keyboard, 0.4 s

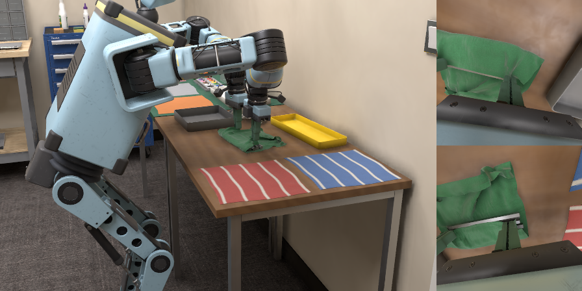R 120 559 1649, -4 100 6, 41 7 -91, 2. L 65 559 1780, 3 100 -7, -41 8 91, 2. Base. Camera 1381, 0 34 94, 100 1 0

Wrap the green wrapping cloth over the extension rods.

R> a31 r25 s13 i1 l2 x1 L> a32 r24 s13 i1 l2 x1
